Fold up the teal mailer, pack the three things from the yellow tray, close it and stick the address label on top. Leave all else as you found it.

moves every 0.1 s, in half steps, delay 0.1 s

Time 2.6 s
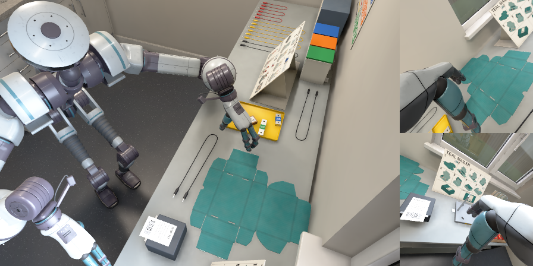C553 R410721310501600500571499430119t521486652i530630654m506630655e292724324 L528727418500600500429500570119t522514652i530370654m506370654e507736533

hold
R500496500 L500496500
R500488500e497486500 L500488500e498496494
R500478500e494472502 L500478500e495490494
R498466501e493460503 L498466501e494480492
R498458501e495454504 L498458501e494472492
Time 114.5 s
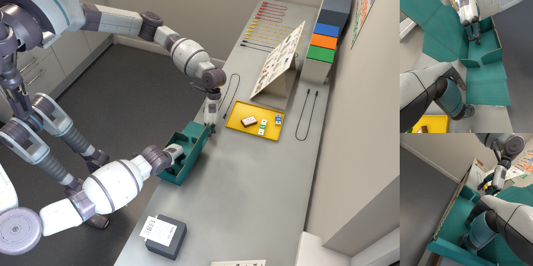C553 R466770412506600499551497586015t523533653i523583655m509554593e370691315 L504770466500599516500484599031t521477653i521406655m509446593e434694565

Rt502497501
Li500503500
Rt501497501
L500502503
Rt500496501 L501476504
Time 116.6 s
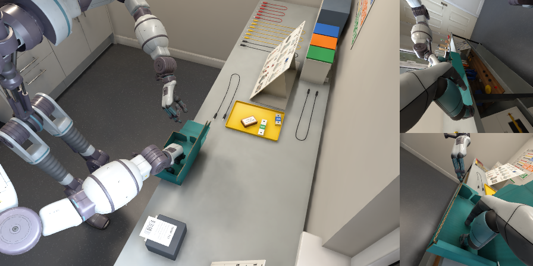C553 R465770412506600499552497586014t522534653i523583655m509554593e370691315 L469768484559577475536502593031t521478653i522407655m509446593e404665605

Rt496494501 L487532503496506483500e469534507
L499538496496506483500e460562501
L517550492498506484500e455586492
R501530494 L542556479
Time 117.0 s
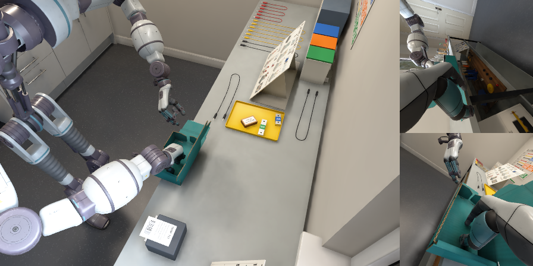C553 R465770412506600500552497586015t522534653i523583655m509554593e370691315 L467774484567568470540500591031t521478653i522407655m509446593e398672605

L560556473499502496500
Rt496494501 L557518475
L536472487
L516436488
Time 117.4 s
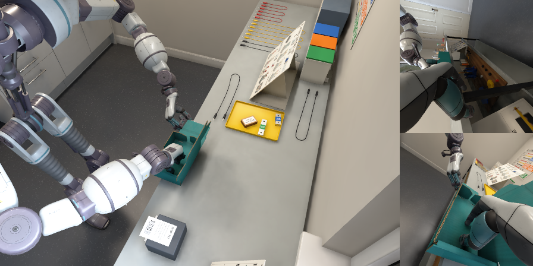C553 R465770412506600499552497586015t522533653i523583655m509554593e370691315 L476782479569564468543499590031t521477653i522407655m509446593e395689600

Rt495493500 L503432478
L497438467500500503500t497500500
L492448461499500508500
Rt497494501 L495456465498502520500i499498500
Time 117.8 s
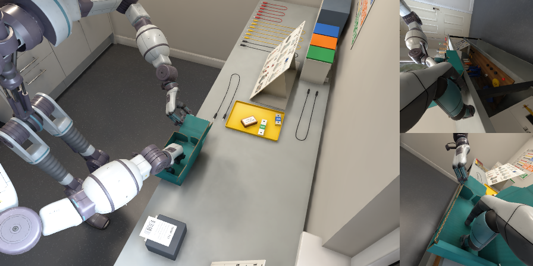C553 R465770412506600499552497586016t521533653i523583655m509554593e370691315 L477769476570564469542499591030t522477653i522408655m509446593e404676601

L504460473495502529500
Rt497494502 L514462479493504536500
L517464479491504540500
Rt499495502 L519466479492504542500
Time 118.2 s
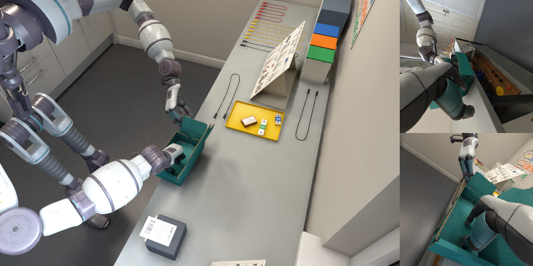C553 R465770412506600499552497586016t519532652i523583655m509554593e370691315 L477761471558574466543508590030t521477653i522408655m509446593e407674600

Rt501495502 L522470480491506540500i499497499m499499500
L524472478488508540500
Rt503495501 L527474479488508540500
Rt504495501 L527478476488510540500
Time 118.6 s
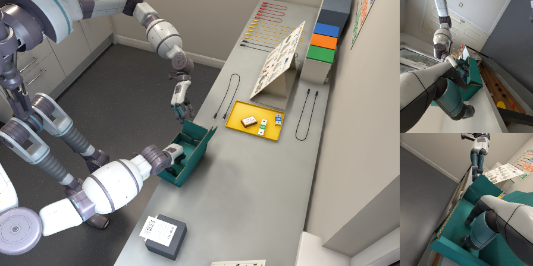C553 R465770412507600499552497586016t517533653i523583655m509554593e370691315 L479755467534585459542525587031t521477653i522407654m508445593e411679596

Rt505495501 L523480471490510539500m501501500
Rt506495501 L516488456494512538500
Rt507495502 L508494440500512536500i499500501
L496508431501512530500
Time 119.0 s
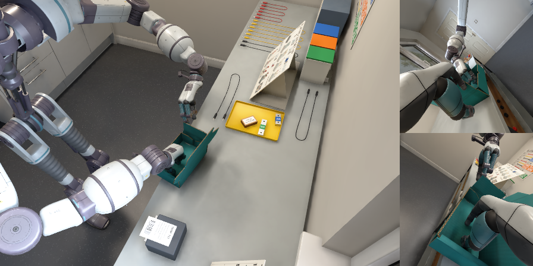C553 R466770412507600499551497586016t517532653i523583655m509554593e370691315 L482750461509587452540541582031t521477653i521406654m509446593e417688586

Rt508496502 L489522435496508521500e529540443
Rt508496501 L483538444496504511500i499500500
Rt509496501 L483546453497500505500
L485540466i499498500
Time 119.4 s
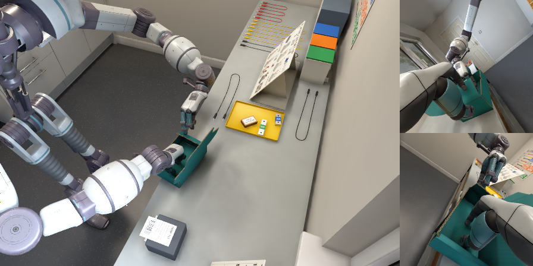C553 R466770411507600499551497586016t519533653i523583655m509554593e370691315 L480753449492587451538548579030t521477653i522408655m509446593e424697575

Rt510496502
L500508497
Rt510496502
hold
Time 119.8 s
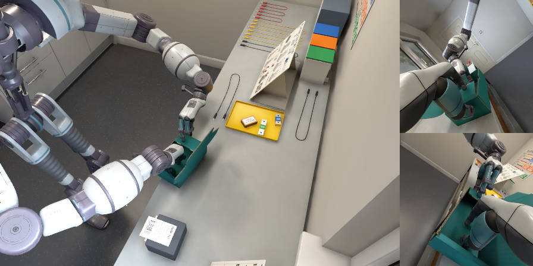C553 R466770411507600499551497586015t520533653i523583655m509554593e370691315 L477758444491586450537549579031t521477653i521406655m509446593e424700572

Rt511496501
L506504495502504499500t500497500i500503500
L516508485509512498500t501494500i501506500
R493530501 L527512473513520497500
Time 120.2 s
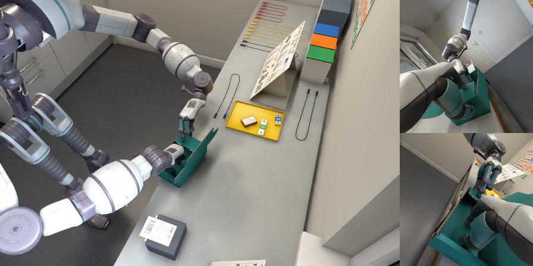C553 R466770411507600499551497586016t520533653i523583655m509554593e370691315 L478758444491587451539548578029t521476653i521406655m509446593e424701572

L532516467516522498500t500495500i501506500
Rt512497501 L529518469517520496500t500496500i501506500
L518516478525514493500t500499500i500502500
Rt511497502 L507516487530508489500t500493499i500505499m500500498
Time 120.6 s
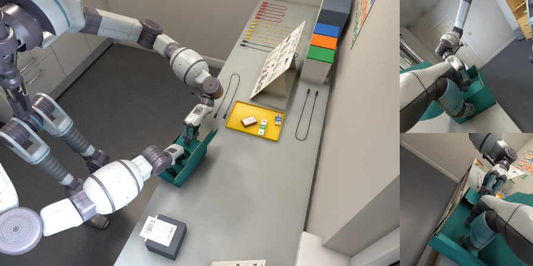C553 R466770411507600499551497586016t520532653i523583655m509554593e370691315 L483761439487592462551539577023t522473654i523413655m509446593e433702560

L500516490531504488500t500491498i500506499m500500497e530472483
L499518493531502488500m500500497
L499518493534502488500m500500498
Rt511497501 L499518493537500488500m500500498
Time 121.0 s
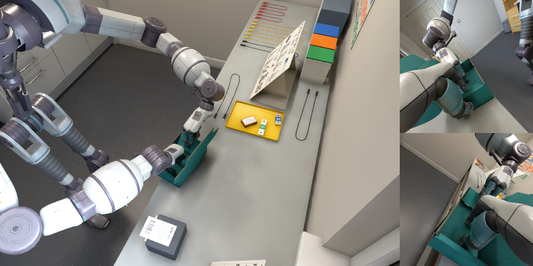C553 R466770411507600499551497586016t520533653i523583655m509554593e371690315 L483764439495599486556514582016t522468653i523417654m509446590e440696554

L501518494538500487500
L502516496533500487500t500494499i500504499
Rt511497501 Lt501494499i501505499m500500499
L504506502504500499500t501493499i501505499m500500498
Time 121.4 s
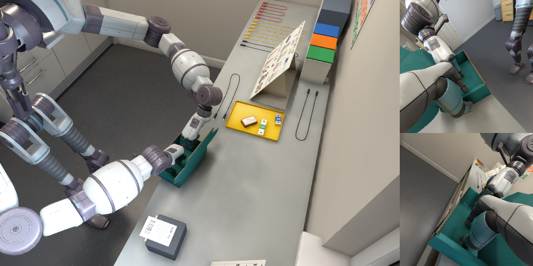C553 R466770411507600499551497586015t520533653i523583655m509554593e371690315 L484766440503600507556493583012t522465652i523419654m509446588e444693550

L502504503497500502500t501492499i501505499
L502504503t501492499i501507499
L501504502496500501500t501492498i501508498m500500499
L503504500496500501500t501491498i501509498m500500498
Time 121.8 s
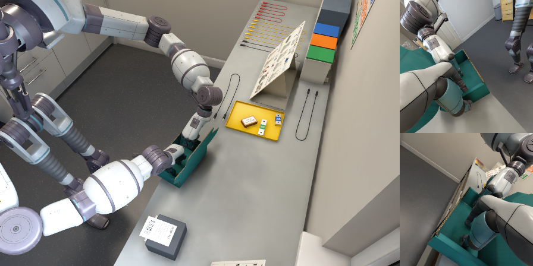C553 R466770411507600499551497586016t520533653i523583655m509554593e371690315 L484767440502600506556494583008t522462652i524421654m509446586e444693550

L503504500494500502500t501490498i501509498
L504504502t501490498i501509498
L504504502497500502500t501488497i501510497m500499499
L504506502497500502500t502487497i502512497
